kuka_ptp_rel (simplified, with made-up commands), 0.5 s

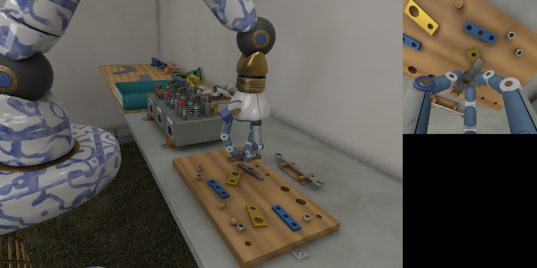R joints 19 28 -2 106 1 45 -109, 483 -159 80, 1 -1 -100, 5 100 -1, 19, tips 0 -21 147, 13 8 146, -13 8 146. Torso joints 514. Base. Camera 163 -577 354, 41 82 -41, 90 -43 4

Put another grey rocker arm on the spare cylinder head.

PTP_REL {A1 -11.42, A2 -5.47, A3 2.56, A4 1.25, A5 -1.58, A6 4.32, A7 14.32}
GRIP(3.4)
